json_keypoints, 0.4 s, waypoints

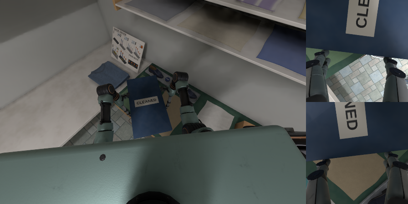R 489 -137 142, -3 29 -96, 100 4 -2, 126, tips 0 -75 145, 12 74 147, -12 74 147. L 455 150 141, 3 -29 -96, -98 -19 3, 126, tips 0 75 146, 12 -74 146, -12 -74 147. Base. Head -6 63. Camera 115 -8 835, 45 -4 -89, -10 -100 0
{"right": {"points": [492.3, -172.1, 256.5, 415.8, -140.0, 143.0, 561.8, -133.6, 140.6], "thumb": [0.0, -74.9, 145.3], "index": [11.5, 73.9, 146.9], "middle": [-11.5, 73.7, 146.7]}, "left": {"points": [451.5, 185.3, 255.5, 383.1, 136.5, 143.0, 526.6, 163.6, 138.7], "thumb": [0.0, 74.9, 145.7], "index": [11.5, -73.9, 146.0], "middle": [-11.5, -74.1, 146.5]}, "base": [0.0, 0.0, 0.000], "head": [-0.098, 1.099]}

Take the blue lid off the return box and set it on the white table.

{"right": {"points": [493.3, -169.8, 256.2, 416.9, -137.2, 142.9, 562.8, -131.4, 140.3], "thumb": [0.0, -73.9, 145.3], "index": [11.5, 73.8, 147.1], "middle": [-11.5, 73.6, 146.8]}, "left": {"points": [452.6, 185.6, 255.0, 384.4, 135.9, 142.6, 527.8, 163.9, 138.3], "thumb": [0.0, 74.2, 145.4], "index": [11.5, -73.9, 147.0]}, "base": [4.6, 10.2, 0.036]}
